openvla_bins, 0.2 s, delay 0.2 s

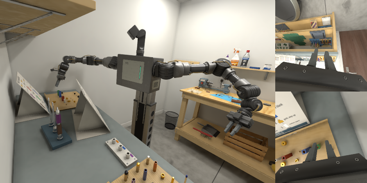R -831 -65 1274, -38 92 2, -58 -26 77, 27. L 520 231 703, -67 74 -8, 36 23 -91, 22. Base. Camera 1341, 9 -96 -28

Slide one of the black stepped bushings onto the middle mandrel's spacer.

132 137 142 128 129 128 64 128 128 128 128 128 128 52 128 128 128
